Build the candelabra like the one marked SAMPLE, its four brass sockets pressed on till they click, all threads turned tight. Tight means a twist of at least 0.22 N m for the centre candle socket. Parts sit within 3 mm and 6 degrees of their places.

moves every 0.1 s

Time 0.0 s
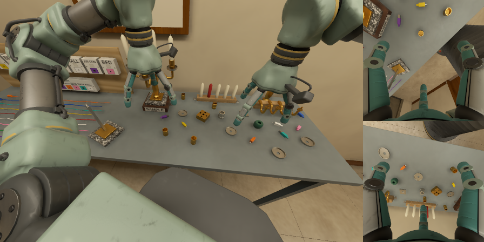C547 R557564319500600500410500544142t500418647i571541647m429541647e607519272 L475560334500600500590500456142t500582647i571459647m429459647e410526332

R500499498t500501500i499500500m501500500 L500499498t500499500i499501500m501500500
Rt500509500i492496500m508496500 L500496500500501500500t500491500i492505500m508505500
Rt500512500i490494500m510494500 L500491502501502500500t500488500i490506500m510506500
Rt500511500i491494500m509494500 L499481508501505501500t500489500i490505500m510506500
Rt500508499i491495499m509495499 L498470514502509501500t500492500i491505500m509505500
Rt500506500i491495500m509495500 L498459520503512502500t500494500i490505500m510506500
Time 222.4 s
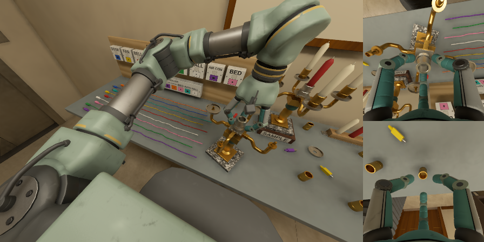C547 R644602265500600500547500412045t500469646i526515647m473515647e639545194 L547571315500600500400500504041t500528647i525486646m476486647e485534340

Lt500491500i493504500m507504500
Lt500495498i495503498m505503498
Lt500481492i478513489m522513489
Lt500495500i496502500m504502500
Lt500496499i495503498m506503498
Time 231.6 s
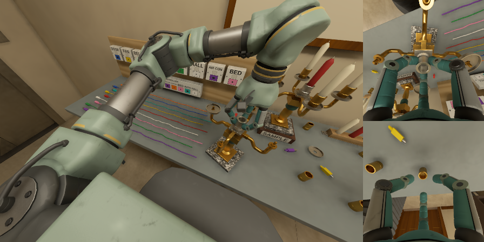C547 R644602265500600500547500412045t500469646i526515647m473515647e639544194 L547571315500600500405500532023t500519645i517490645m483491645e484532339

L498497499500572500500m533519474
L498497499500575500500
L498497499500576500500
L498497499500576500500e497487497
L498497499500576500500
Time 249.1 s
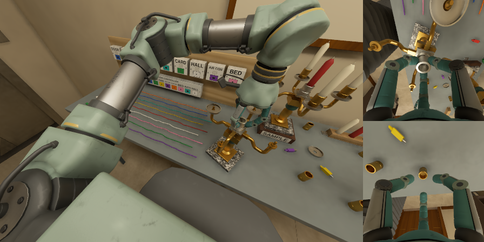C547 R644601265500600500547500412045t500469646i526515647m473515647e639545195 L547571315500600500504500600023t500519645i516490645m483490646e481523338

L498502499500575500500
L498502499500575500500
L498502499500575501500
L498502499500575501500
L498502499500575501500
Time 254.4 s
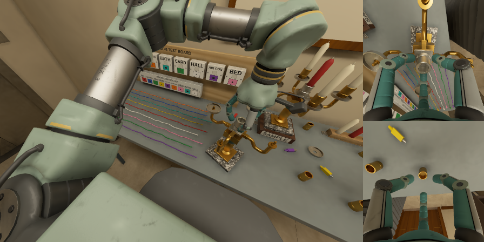C547 R644602265500600500547500412045t500469646i526515647m473515647e639545195 L547572315500600500481500402041t500528646i525486647m475486647e479512334

L498499499500438499500
L498498500500437500500
L498499499500437500500
L499499499500437500500
L499499499500438500500
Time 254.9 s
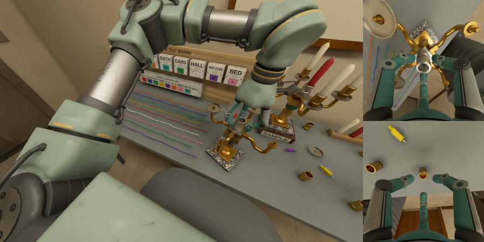C547 R644601265500600501547500412045t500469646i526515647m473515647e639544195 L547572315500600500562500421041t500528646i524486647m475486647e479514335

L499499500500448500500
L498499500500466500500
hold
hold
Lt500493501i492504500m507504500
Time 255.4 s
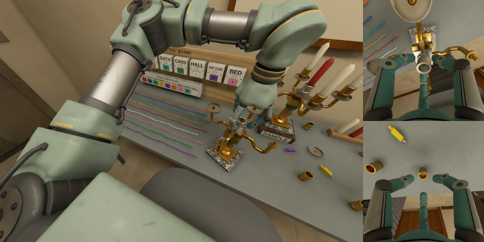C547 R644601265500600500547500412045t500469646i526515647m473515647e639544195 L547572315500600500590500457041t500528646i524486647m475486647e479515335

Lt500495499i494503498m505503498
Lt500483493i478513488m522512489
Lt500495500i495503500m504502500
Lt500498500i496502499m502501500
Lt500482491i477513486m521512487
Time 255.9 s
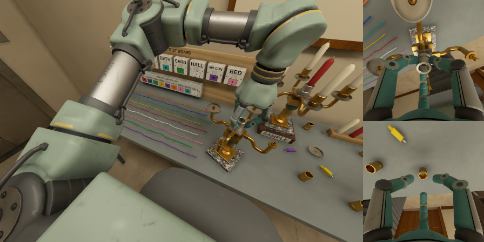C547 R644601265500600500547500412045t500469646i526515647m473515647e639544195 L547572315500600500590500457027t500522647i518489647m481489646e479515335

Lt500467478i461522465m538522467
Lt500462472i457525455m542524458
L498499499t500464474i458524457m541524460
L498501499m540525460
L498502499500503500500
L498502500500509500500
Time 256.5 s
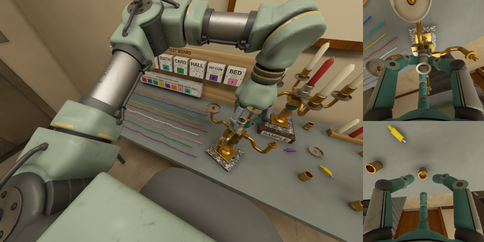C547 R644601265500600501547500412045t500469646i526515647m473515647e639544195 L547572315500600500590500457023t500519645i517490645m484490644e479515335

L498502500500514500500
L498502499500518500500
L498502499500519500500
L498502499500520500500
L498502499500521500500i461526460m542522461
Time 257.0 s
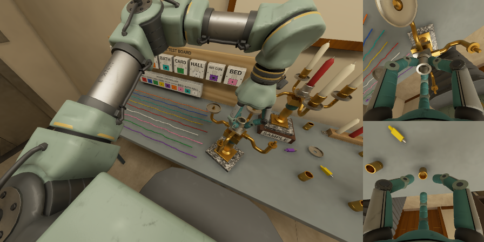C547 R644601265500600500547500412045t500469646i526515647m473515647e639544195 L547572315500600500579500438023t500519645i514488644m481493644e479514335

L498502498500521500500
L497502498500521500500i463528461m544519461
L497502498500521500500
L497502498500521500500i464529460m545518460
L497502498500521500500
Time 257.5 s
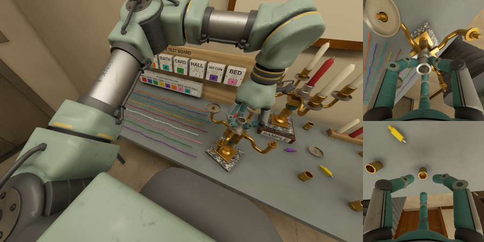C547 R644601265500600500547500412045t500469646i526515647m473515647e639544195 L547572315500600500559500419023t500519644i513487644m481493644e479514335

L497502498500521500500
L497502499500522500500i464530460m545518460
L497502499500518500500
L497502499500512500500
hold
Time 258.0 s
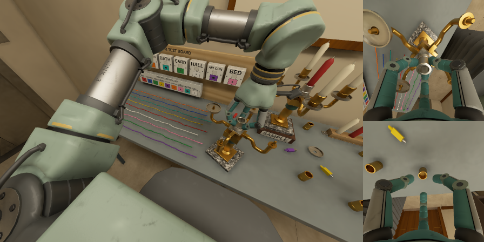C547 R644601265500600501547500412045t500469646i526515647m473515647e639544195 L547572315500600500538500407023t500519645i513488644m481493644e479513335

Li465531460m545517460
hold
hold
L497502499500508500500t499465475i465531460m546516460
L497502499500514500500
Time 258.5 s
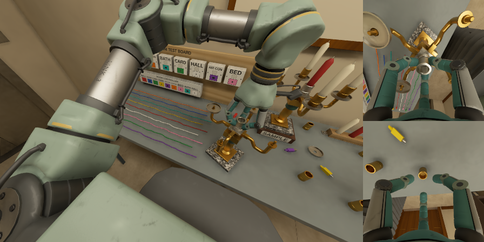C547 R644601265500600501547500412045t500469646i526515647m473515647e639544195 L547572315500600500535500406022t500519645i514488644m481493644e479513335

L497502499501520500500
L497502499501521500500
L497502499500522500500e503503501
L497501499500522500500t499465475i465532460m546516459
L497501499500523500500
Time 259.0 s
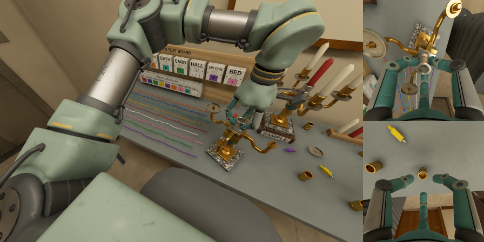C547 R644602265500600501547500412045t500469646i526515647m473515647e639544195 L547573315500600500510500401022t500519645i514488644m482492644e479513335

L497502499500523500500
L497502499500523500500
L497501499500522500500
L497501499500516500500t499465475i465533460m546515459
hold
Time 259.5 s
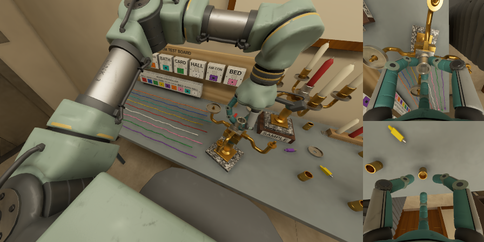C547 R644602265500600501547500412045t500469646i526515647m473515647e639545195 L547573315500600500483500401022t500519645i514488644m482493644e478512334

hold
Lt499465475i466534459m547514459
L497502499500503501500
hold
hold
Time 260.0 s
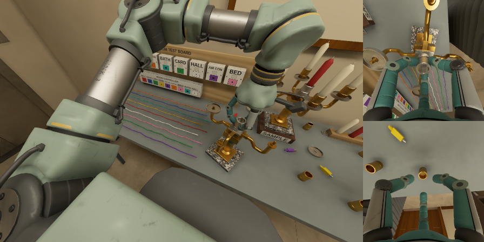C547 R644602265500600501547500412045t500469646i526515647m473515647e639545195 L547573315500600500480500402022t500519645i514488644m482492644e479512334

L497501499500502500500t499465475i466535459m547514459
L497500499t499480489i478522482m530509482
L497498499t500499500i499500500m501500500
L498497499t500501500i501499500m499500500
L498497499t500502500i502499500m498498500
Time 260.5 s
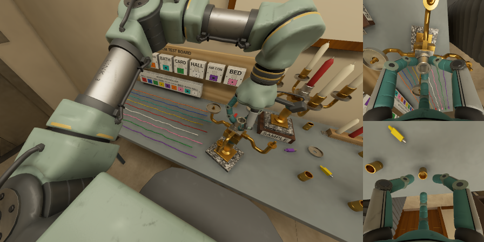C547 R644602265500600500547500412045t500469646i526515647m473515647e639545195 L547572315500600500480500402027t500521645i516486645m480492645e479512334

Lt500503500i502500500m498498500
Lt500507500i507498500m495495500
Lt500508501i510498501m494495502
Lm495495502
Li505500501
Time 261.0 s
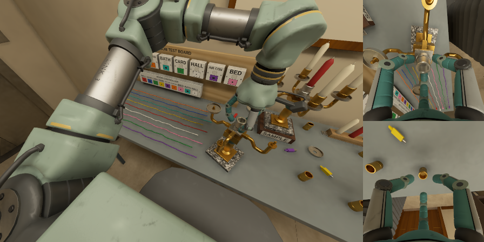C547 R644602265500600501547500412045t500469646i526515647m473515647e639545195 L547572315500600500479500402043t500530646i525484646m474487646e479512334

hold
Lm499499500
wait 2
R498505499 L498495500m500499500
R498512499 L497489500
R498523499 L490478501500498500500
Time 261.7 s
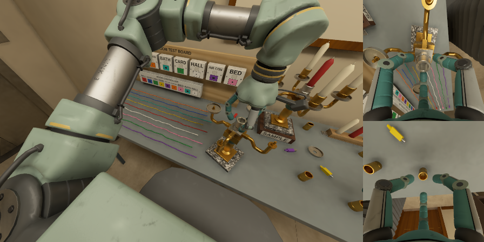C547 R644604265500600500547500412045t500469646i526515647m473515647e639545194 L547570315500600500479500402046t500531646i527484646m473484647e479511334

R498531499500500501500 L481469502500496500500
R497533499 L465464505500493500500
R497530499 L451465507500490500500
R497521499500500500500 L438470509500487500500
R498513500 L430476510500486500500
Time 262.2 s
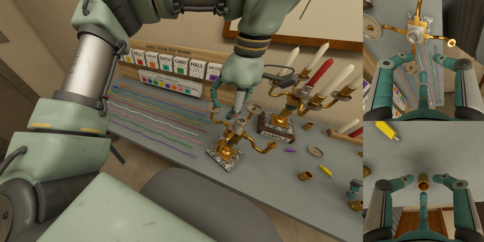C547 R644616265499600500547500412045t500469646i526515647m473515647e639548195 L531558317500600500490500400046t500531646i527484646m473484647e465504333

L426480511500485500500
R499502500 L425482511500485500500
L426483511500485500500
R499499499 L426484511500486501500
L428484510500486501500
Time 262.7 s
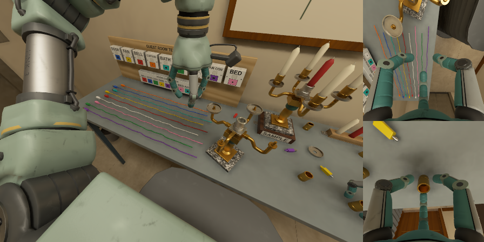C547 R644617265499600500547500412045t500469646i526515647m473515647e640549195 L502551322501600500510500401046t500531646i527484646m473484647e436503332

L432485510500487501500
L445488508500489500500
L459491506500492500500
L475495503
hold
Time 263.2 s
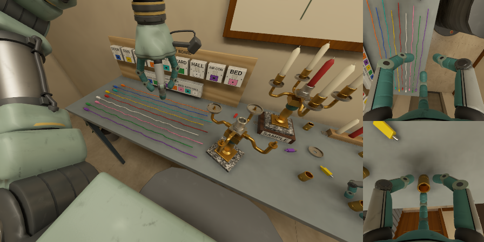C547 R644617265499600500547500412045t500469646i526515647m473515647e640549195 L484548325501600500523500403046t500531646i527484646m473484647e416505326

hold
hold
hold
hold
Rt500504501i495497500m504497500
hold
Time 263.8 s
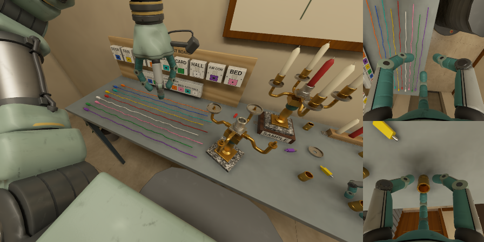C547 R644617265499600500547500412042t500471647i525514647m475514647e640549195 L484548325500600500523500403046t500531646i527485646m473484647e415506326

Rt500505500i495497500m504497500
Rt500506500i495497500m505498500
Rt500506500i495497500m505498500
Rt500505500i495497500m505498500
Rt500506500i495497500m505497500
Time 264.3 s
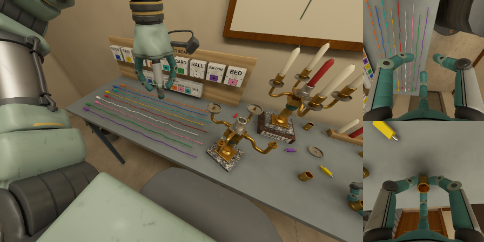C547 R644617265499600500547500412026t500479647i518510647m481511647e640549195 L484548325500600500523500403046t500531646i527484646m473484647e415505326

Rt500506500i495497500m504497500
Rt500501500i499499500m505497500
Rt500504498i494497497m504497498
Rt500510495i487492493m511493494
Rt500515493i481489489m516490490
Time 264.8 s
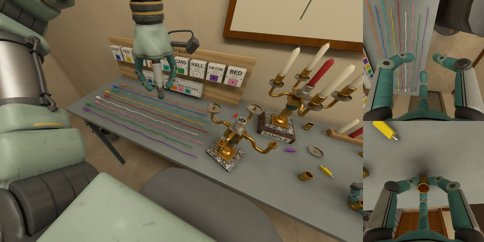C547 R644617265499600500547500412021t500481647i516509647m484509647e640549195 L484548325500600500523500403046t500531646i527484646m473484647e415505326

R499497500t500512495i485491492m514493493
R499493500
R495486501i486491492
R489477505m513493493
R478468510
